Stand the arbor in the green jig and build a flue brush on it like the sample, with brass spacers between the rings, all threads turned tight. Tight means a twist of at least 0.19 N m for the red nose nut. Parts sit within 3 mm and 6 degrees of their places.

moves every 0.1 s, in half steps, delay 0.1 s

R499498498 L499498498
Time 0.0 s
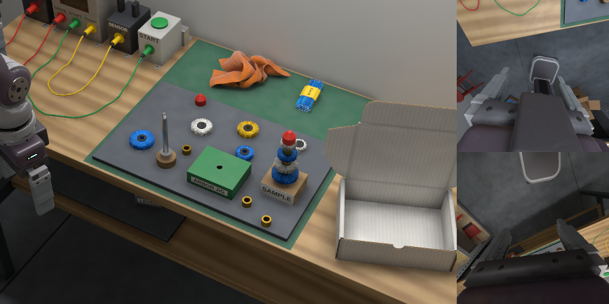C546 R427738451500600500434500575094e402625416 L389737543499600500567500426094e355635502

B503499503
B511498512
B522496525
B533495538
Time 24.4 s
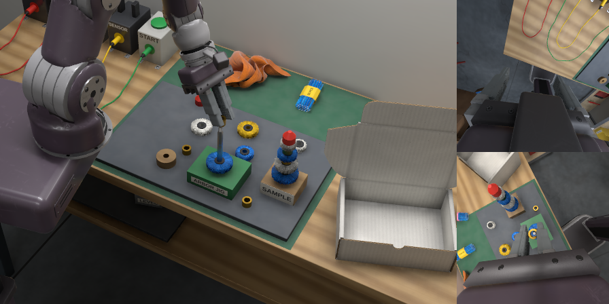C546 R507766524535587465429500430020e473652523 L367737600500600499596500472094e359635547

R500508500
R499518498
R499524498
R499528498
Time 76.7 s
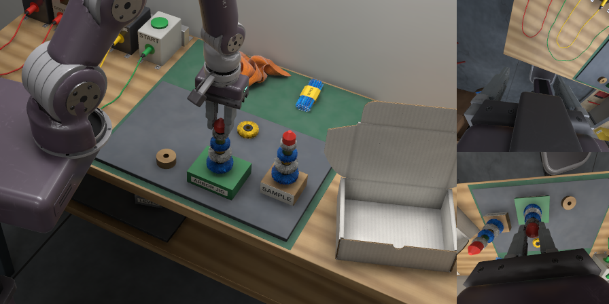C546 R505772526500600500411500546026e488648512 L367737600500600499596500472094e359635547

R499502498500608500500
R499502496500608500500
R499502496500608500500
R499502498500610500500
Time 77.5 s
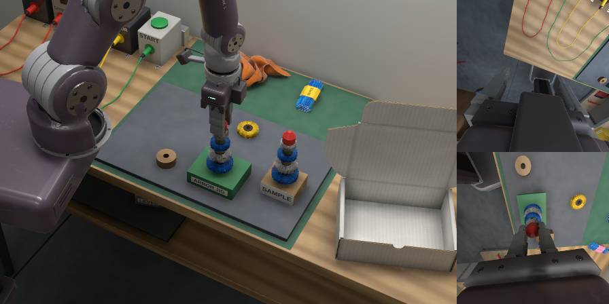C546 R506772526500600500548500588026e488648512 L367737600500600499596500472094e359635547

R499502498500610500500
R499502498500610500500
R497502499500608500500
R497502499500608500500
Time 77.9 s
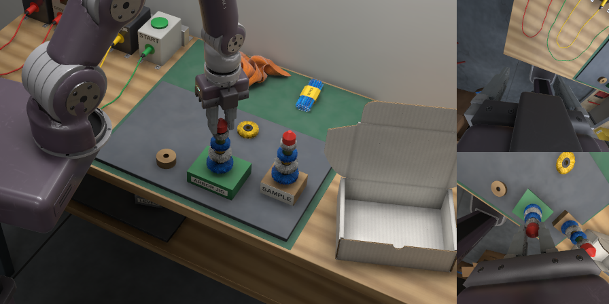C546 R506772526500600500596500527026e488648512 L367737600500600499596500472094e359635547

R499502498500604500500
R499502498500586500500
R499502498500562500500
R499502498500534500500
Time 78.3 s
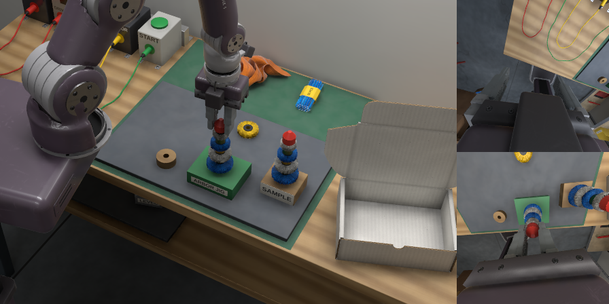C546 R505772526500600500590500456026e488648512 L367737600500600499596500472094e359635547

R499502498500514500500
hold
hold
R499498498
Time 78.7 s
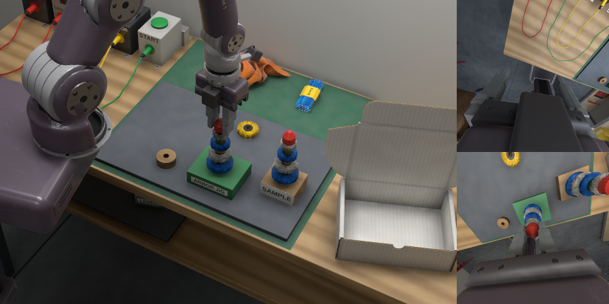C546 R505772526500600500582500443026e488648512 L367737600500600499596500472094e359635547

hold
hold
hold
R499498498500500500510
hold
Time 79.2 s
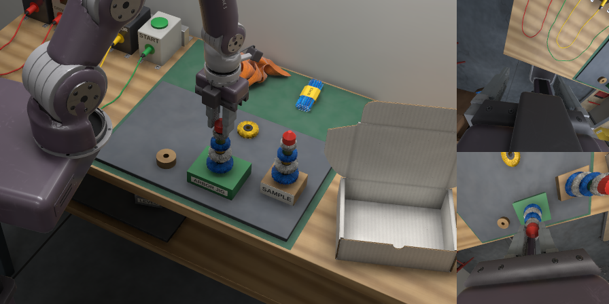C546 R506772526500600500582500443026e488648512 L367737600500600499596500472094e359635547

hold
hold
R497500499500498500500
R497500499500482500500
R497502499500458500500
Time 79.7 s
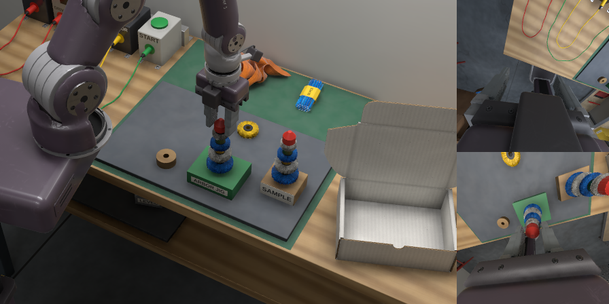C546 R506772526500600500583500444036e488648512 L367737600500600499596500472094e359635547

R499500498500430500500
R499500498500406500500
R499498498502394499500
R497498499502390499500
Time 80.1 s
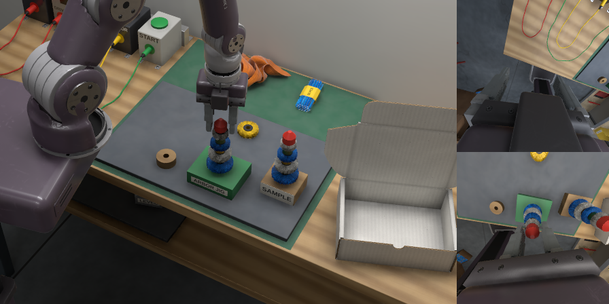C546 R506772526500600500600500498036e488649512 L367737600500600499596500472094e359635547

R497498497500390500500
R497498497500390500500
R499498498500390500500
R499498498500392500500
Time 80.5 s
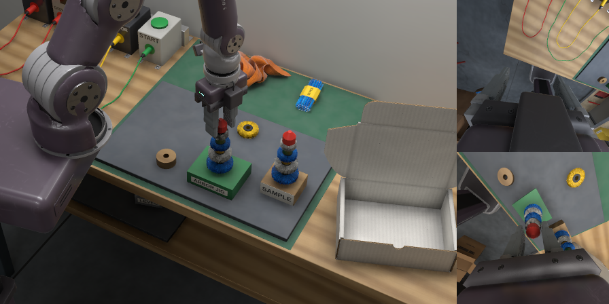C546 R505772526500600500570500572036e488649512 L367737600500600499596500472094e359635547

R499498498500390500500
R499498498500388500500
R499498498500390500500
R497498499500392500500
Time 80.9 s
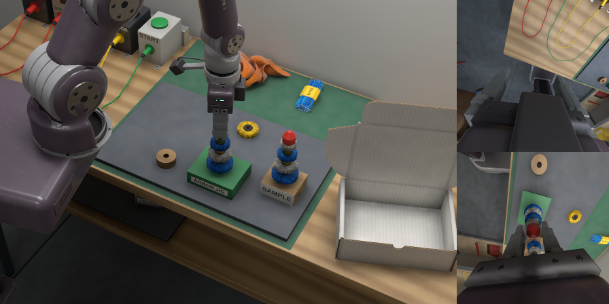C546 R506772526500600500495500600036e488649512 L367737600500600499596500472094e359635547

R497498499500392500500
R499498498500390500500
R499498498500388500500
R499498498500390500500
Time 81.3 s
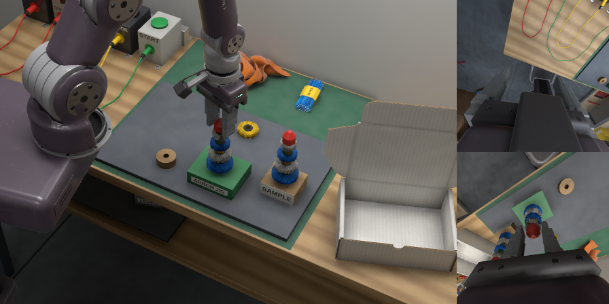C546 R505772526500600500424500565036e488649512 L367737600500600499596500472094e359635547

R499498498500392500500
R499498498500390500500
R497498499500390500500
R497498499500392500500
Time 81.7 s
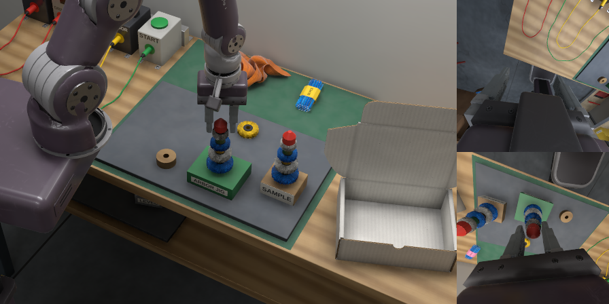C546 R506772526500600500401500489036e488649512 L367737600500600499596500472094e359635547

R497498499500390500500
R499498498500390500500
R499498498500390500500
R499498498500392500500
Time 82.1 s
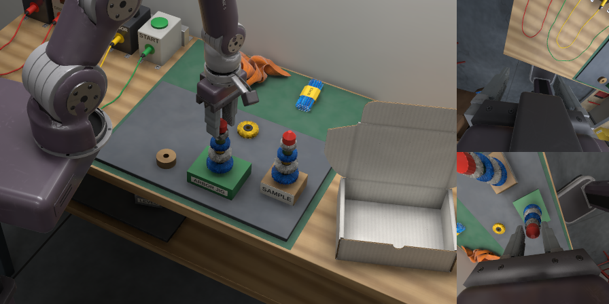C546 R506772526500600500439500420036e488649512 L367737600500600499596500472094e359635547

R497498499502390499500
R497498499502390499500e506498504 Le501502502
R499498498500408500500
R499498498500432500500
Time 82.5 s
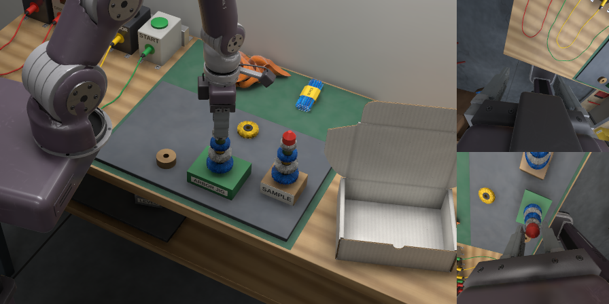C546 R505772526500600500515500401036e488648512 L367737600500600499596500472094e359635547

R499498498500462500500
R499498498500486500500
hold
hold
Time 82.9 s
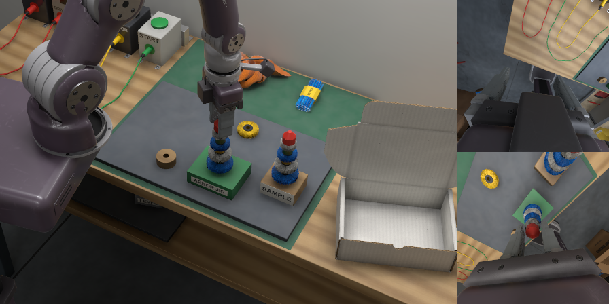C546 R506772526500600500538500408036e488648512 L367737600500600499596500472094e359635547

R497498499500500500481
hold
hold
hold
R499498498502508499500
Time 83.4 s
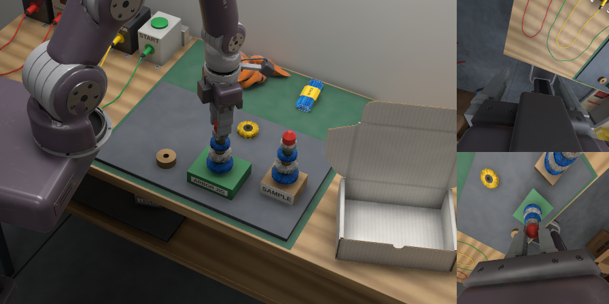C546 R506772526500600500538500408026e488648512 L367737600499600499596500472094e359635547

R499498498502530499500
R497498499500556500500
R497500499500584500500
R499500498500600500500
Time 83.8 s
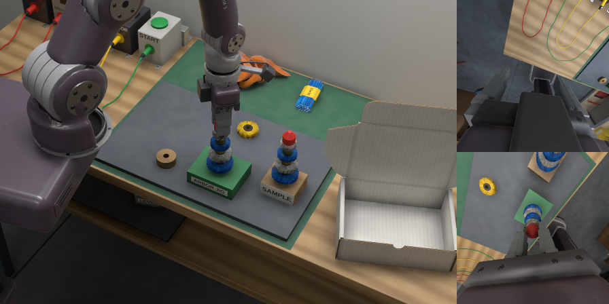C546 R506772526500600500518500402026e488648512 L367737600500600499596500472094e359635547

R499500498500608500500
R499500498500610500500
R499500498500610500500
R499500498500610500500
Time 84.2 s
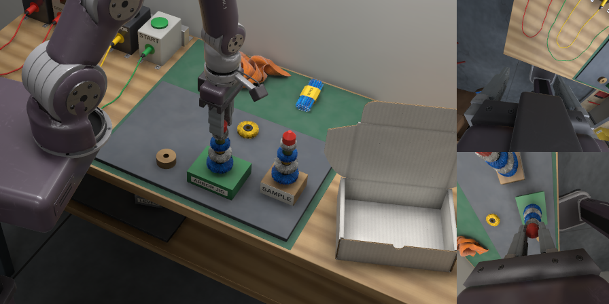C546 R505772526500600500444500417026e488648512 L367737600500600499596500472094e359635547

R499500498500610500500
R499500498500610500500
R499500498499608498500
R499500498499608498500
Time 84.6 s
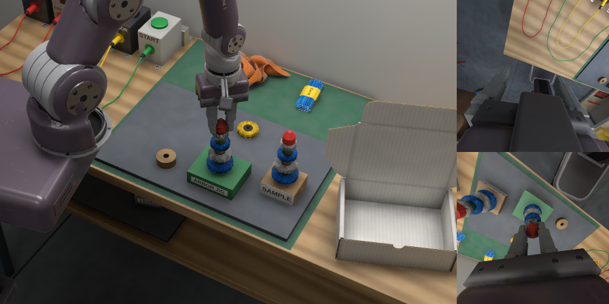C546 R505772526500600500401500484026e488649512 L367737600500600499596500472094e359635547

R499500498500610500500
R499500498500610500500
R499500498500610500500
R499500498500610500500
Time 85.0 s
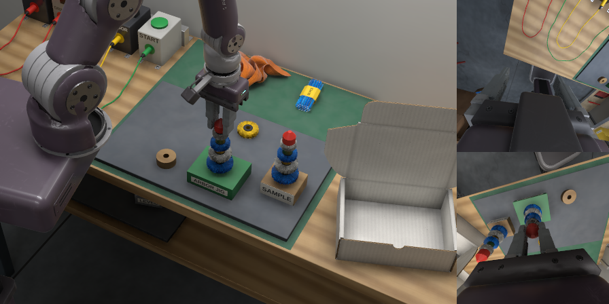C546 R505772526500600500420500560026e488649512 L367737600500600499596500472094e359635547

R499500498500610500500
R499500498500608500500
R499500498500610500500
R499500498500608500500
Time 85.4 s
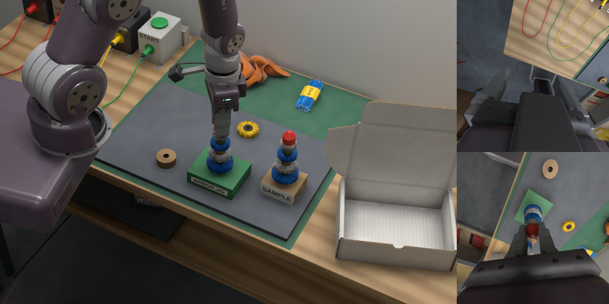C546 R505772526500600500489500599026e488649512 L367737600500600499596500472094e359635547

R499500498500610500500
R499500498500610500500
R499500498500608500500
R499500498500610500500
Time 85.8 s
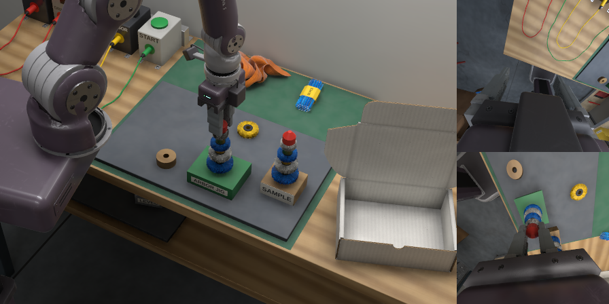C546 R505772526500600500565500576026e488649512 L367737600500600499596500472094e359635547

R499500498500610500500
R499500498500608500500
R499500498498610501500
R499500498500602500500
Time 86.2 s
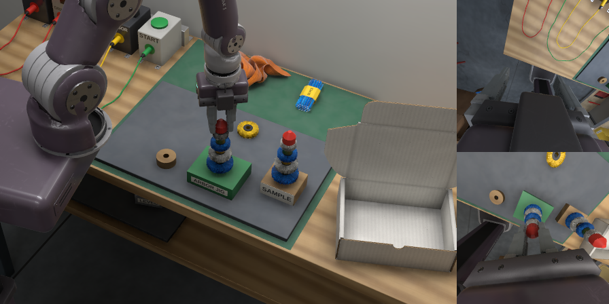C546 R506772526500600500600500506026e488649512 L367737600500600499596500472094e359635547

R497500497500580500500
R497500497500556500500
R499500498500526500500
hold
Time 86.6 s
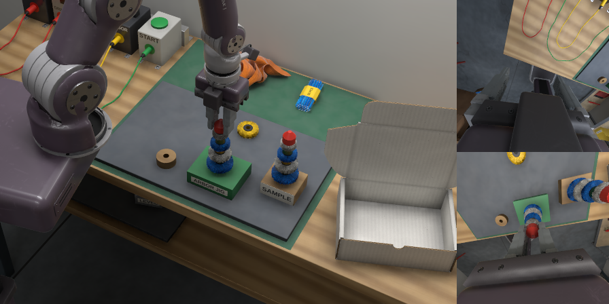C546 R505772526500600500586500448026e488649512 L367737600500600499596500472094e359635547

hold
R497500499500500500511
hold
hold
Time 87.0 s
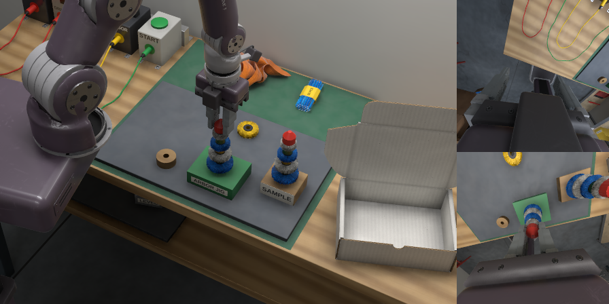C546 R505772526500600500584500445033e488649512 L367737600500600499596500472094e359635547

R499498498
R499498498500492500500
R499498498500470500500
R499498498500444500500
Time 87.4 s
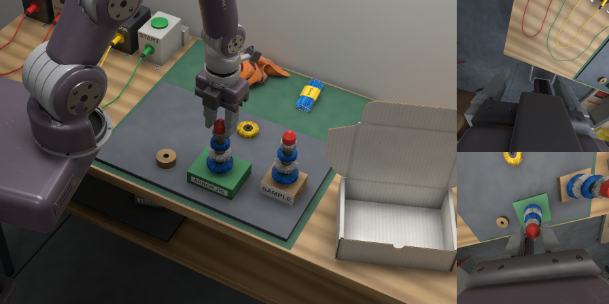C546 R505772526500600500585500447037e488649512 L367737600500600499596500472094e359635547

R499498498500418500500
R499498498500400500500
R497498499502392499500
R497498499502390499500
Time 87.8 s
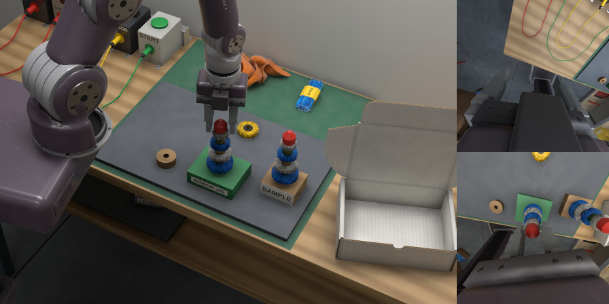C546 R506772526500600500600500500037e488649512 L367737600500600499596500472094e359635547

R499498498500390500500
R499498498500390500500
R499498498500392500500
R499498498500390500500
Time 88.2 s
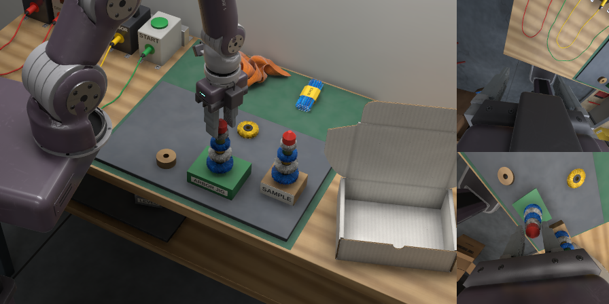C546 R505772526500600500569500573037e488649512 L367737600500600499596500472094e359635547

R497498499500392500500e506498504 Le501502502
R497498499500392500500
R499498498500392500500
R499498498500392500500
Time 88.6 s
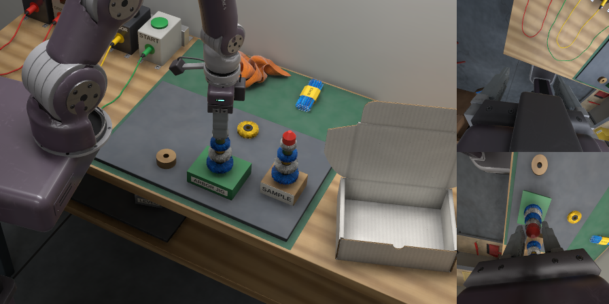C546 R505772526500600500494500600037e488649512 L367737600499600499596500472094e359635547

R497498499500392500500
R497498499500390500500
R499498498500390500500
R499498498500390500500
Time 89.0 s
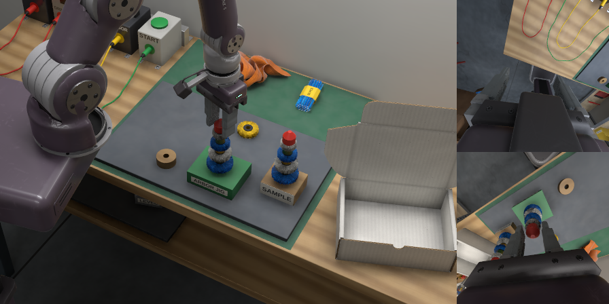C546 R505772526500600500424500565037e488649512 L367737600500600499596500472094e359635547

R499498498500390500500
R499498498500390500500
R499498498500392500500
R497498499500390500500
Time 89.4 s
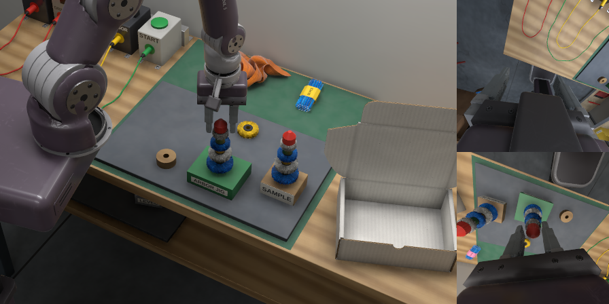C546 R506772526500600500401500490037e488649512 L367737600500600499596500472094e359635547

R497498499500392500500
R499498498500390500500
R499500498500392500500
R499500498500392500500
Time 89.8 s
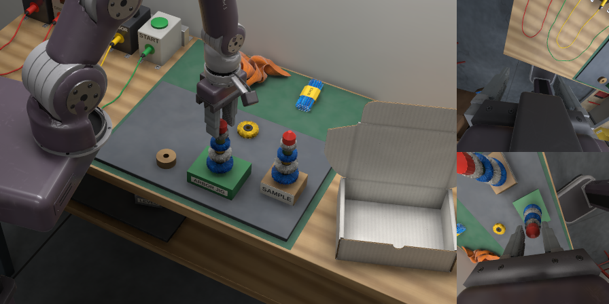C546 R505772526500600500439500421037e488649512 L367737600500600499596500472094e359635547

R497498499502390499500
R497498499502398499500
R499498498500420500500
R499498498500448500500
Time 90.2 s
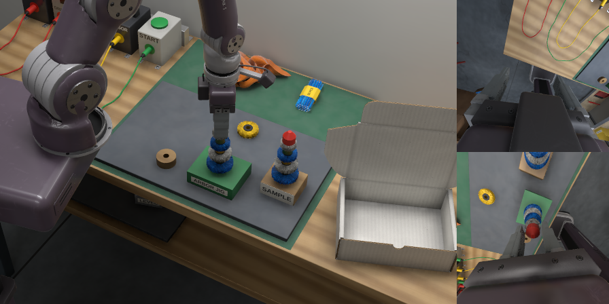C546 R505772526500600500513500401037e488649512 L367737600499600499596500472094e359635547

R499498498500474500500
hold
hold
R497498499500500500480
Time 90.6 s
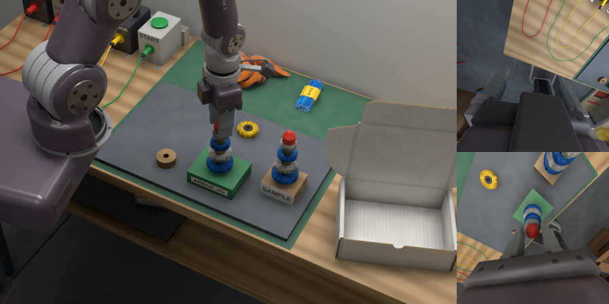C546 R506772526500600500537500407037e488649512 L367737600500600499596500472094e359635547

hold
hold
R499498498
R499498498502502499500
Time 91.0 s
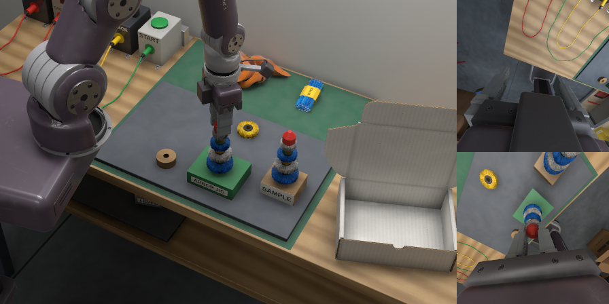C546 R505772526500600500537500407025e488649512 L367737600500600499596500472094e359635547

R499498498502518499500
R499498498500542500500
R499498498500570500500
R497498499500594500500
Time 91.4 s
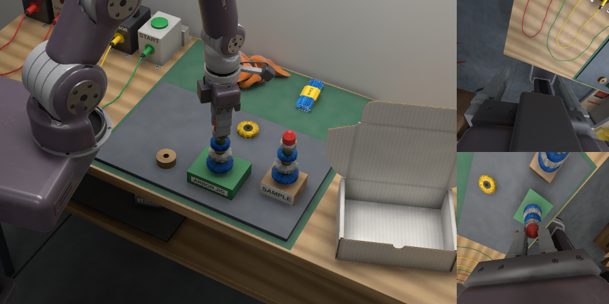C546 R506772526500600500523500403025e488649512 L367737600500600499596500472094e359635547

R497498499500606500500
R499498498500608500500
R499498498500608500500
R499498498499610498500
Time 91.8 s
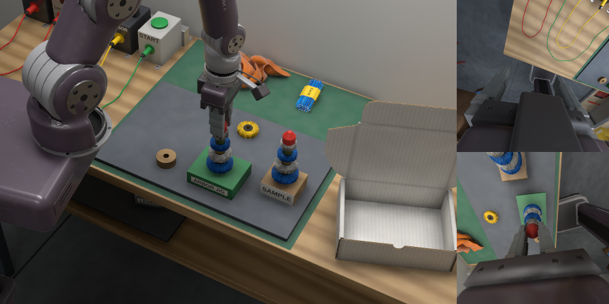C546 R505772526500600500451500413025e488649512 L367737600500600499596500472094e359635547

R499498498499610498500
R499498498500608500500
R499498498500608500500
R499498498499608498500
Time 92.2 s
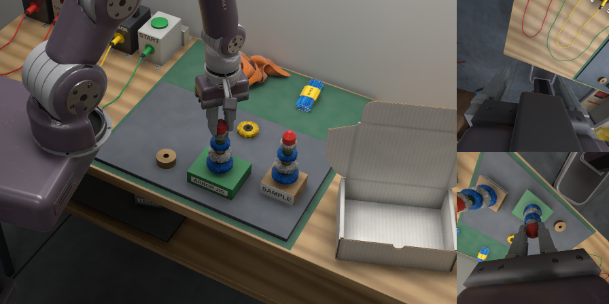C546 R505772526500600500403500475025e488649512 L367737600500600499596500472094e359635547

R499498498499610498500
R499498498500610500500
R499498498500608500500
R499498498500608500500
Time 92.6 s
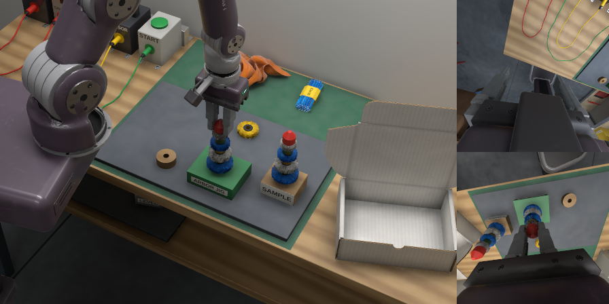C546 R505772526500600500415500553025e488649512 L367737600500600499596500472094e359635547

R499498498500608500500
R499498498500610500500
R499498498500608500500
R499498498498610501500
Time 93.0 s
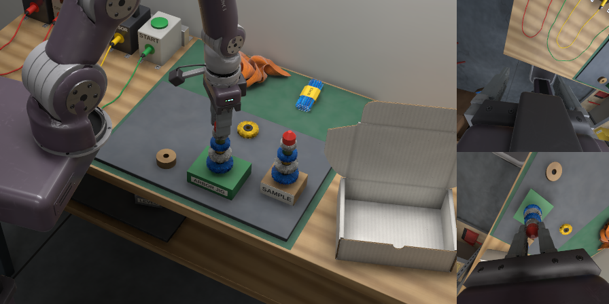C546 R505772526500600500479499598025e488649512 L367737600500600499596500472094e359635547

R499498498498608501500
R499498498500608500500
R499498498500610500500
R499498498500610500500
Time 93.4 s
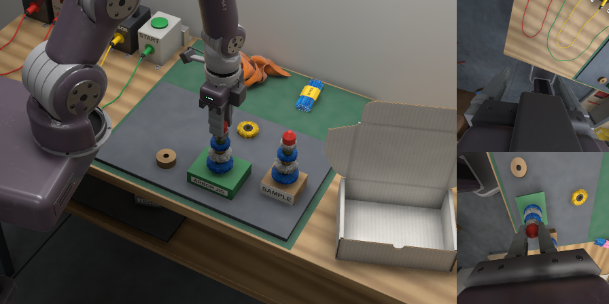C546 R505772526500600500556500583025e488649512 L367737600500600499596500472094e359635547

R499498498500610500500
R499498498498610501500
R499498498498608501500
R499498498500608500500
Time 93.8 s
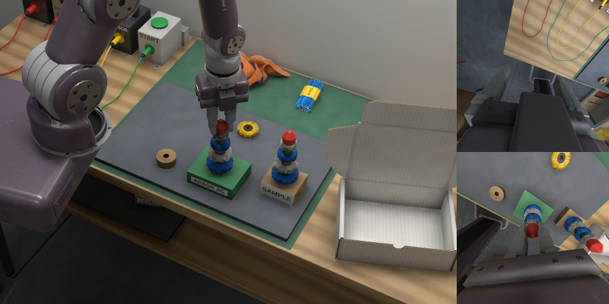C546 R506772526500600500599500516025e488649512 L367737600500600499596500472094e359635547

R499498498500590500500
R497498499500568500500
R497498499500540500500
hold
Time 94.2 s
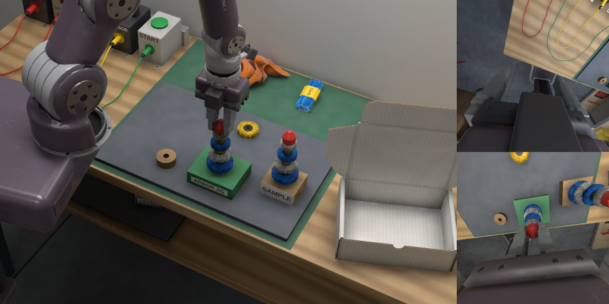C546 R506773526500600500587500451025e488649512 L367737600500600499596500472094e359635547

R499498498500502500500
hold
hold
R499498498500500500512
hold
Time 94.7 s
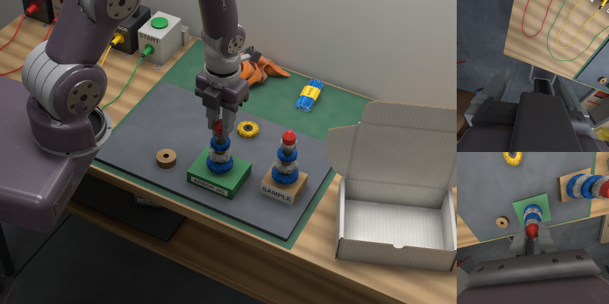C546 R506773526500600500584500446025e488649512 L367737600500600499596500472094e359635547

hold
hold
hold
R497498499500482500500
R497498499500458500500
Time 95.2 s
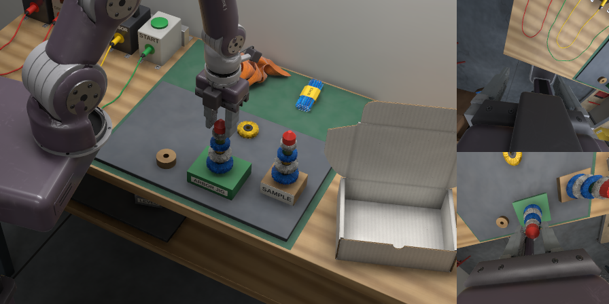C546 R506772526500600500585500447037e488649512 L367737600500600499596500472094e359635547

R499498498500430500500
R499498498500408500500
R499498498500394500500
R497498499502390499500
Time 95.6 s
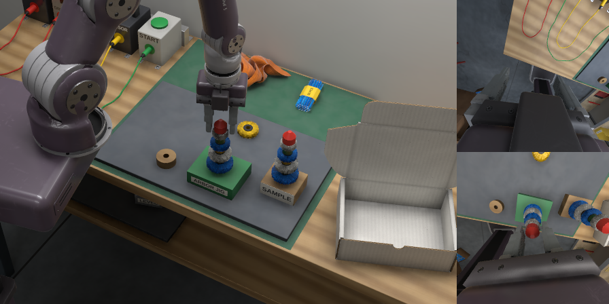C546 R506772526500600500600500501037e488649512 L367737600500600499596500472094e359635547

R497498499502390499500
R499500498500392500500
R499500498500390500500
R497498499500392500500
